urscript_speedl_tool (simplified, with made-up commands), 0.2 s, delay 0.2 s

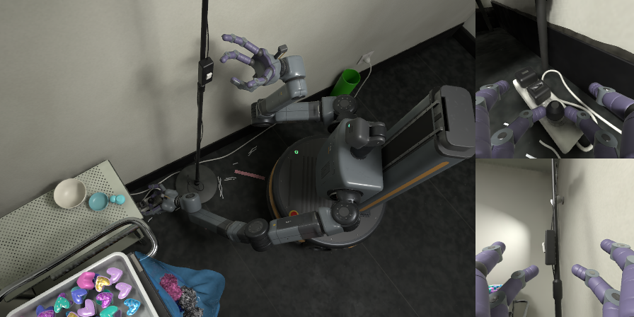R 86 902 644, -79 -50 -36, -41 0 91, 150, tips 22 -87 176, 22 82 176, -22 37 176, -22 -37 176. L -256 1920 506, -83 53 17, 19 0 98, 125, tips 22 63 176, 22 -82 176, -22 -23 176, -22 25 178. Camera 1992, 10 93 36, 99 -11 0

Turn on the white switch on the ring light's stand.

right: speedl(in_tool([0.010, -0.007, 0.050, 0.11, 0.00, 0.06]), a=5)
right: rq_move(2)
right: set_thumb([0.000, 0.000, 0.000])
right: set_index([0.000, 0.000, 0.000])
right: set_middle([0.000, 0.000, 0.000])
right: set_ring([0.000, 0.000, 0.000])
left: speedl(in_tool([0.012, 0.005, -0.008, 0.16, 0.00, -0.11]), a=5)
left: rq_move(44)
left: set_thumb([0.000, 0.000, 0.000])
left: set_index([0.000, 0.000, 0.000])
left: set_middle([0.000, 0.000, 0.000])
left: set_ring([0.000, 0.000, 0.000])
